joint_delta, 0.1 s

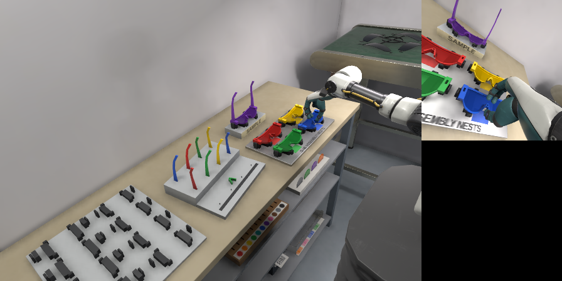R joints 18 40 74 37 -58 1, 508 -540 52, 0 0 -100, 98 -20 0, 20, tips 15 30 125, 24 64 125, 7 64 125, -10 41 66, -21 39 59. Torso joints 433. Base. Camera 62 489 697, 59 -57 -56, -73 -67 -9

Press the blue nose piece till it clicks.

R500494488496512495499t500500500i500500500m500500500r500500500l501500499 B500500500
